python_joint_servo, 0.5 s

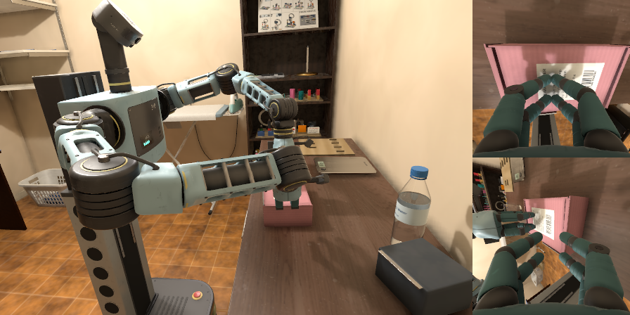R joints 83 53 -89 85 -46 63 -76, 530 -129 930, -1 78 -63, 6 -63 -78, 24, tips 19 -20 131, 19 20 131, -19 20 131, -19 -20 131. L joints 108 14 -118 76 -62 66 -35, 533 29 891, 1 -13 -99, 6 -99 13, 0, tips 19 7 132, 19 -7 131, -19 -7 131, -19 7 132. Torso joints 632. Base. Camera 508 -763 1270, -15 92 -36, 99 13 -7
right.servo_j([1.450, 0.923, -1.553, 1.482, -0.795, 1.091, -1.332])
right.gripper.move(0.024)
right.move_thumb(0.019, -0.020, 0.131)
right.move_index(0.019, 0.020, 0.131)
right.move_middle(-0.019, 0.020, 0.131)
right.move_ring(-0.019, -0.020, 0.131)
left.servo_j([1.881, 0.251, -2.058, 1.326, -1.088, 1.156, -0.603])
left.gripper.move(0.000)
left.move_thumb(0.019, 0.007, 0.132)
left.move_index(0.019, -0.007, 0.131)
left.move_middle(-0.019, -0.007, 0.131)
left.move_ring(-0.019, 0.007, 0.132)
torso.move(0.632)
base.move(0.000, 0.000, 0.000)

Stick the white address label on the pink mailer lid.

right.servo_j([1.696, 1.152, -1.643, 1.777, -1.119, 1.186, -1.126])
right.gripper.move(0.039)
right.move_thumb(0.019, -0.028, 0.131)
right.move_index(0.019, 0.028, 0.131)
right.move_middle(-0.019, 0.028, 0.131)
right.move_ring(-0.019, -0.028, 0.131)
left.servo_j([1.831, 0.153, -2.044, 1.228, -1.088, 1.155, -0.593])
left.move_thumb(0.019, -0.013, 0.120)
left.move_index(0.019, 0.021, 0.113)
left.move_middle(-0.019, 0.022, 0.112)
left.move_ring(-0.019, -0.023, 0.112)
torso.move(0.633)
